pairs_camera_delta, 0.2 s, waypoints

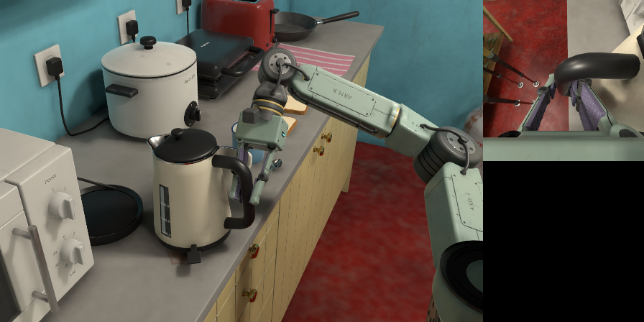R 10 59 914, -24 95 -19, -91 -15 38, 22. Camera 681, 2 -84 -54

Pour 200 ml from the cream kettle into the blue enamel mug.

position x=+0 y=-31 z=-19 rotation rx=+1.4 ry=-1.4 rz=+2.4 grip=-22
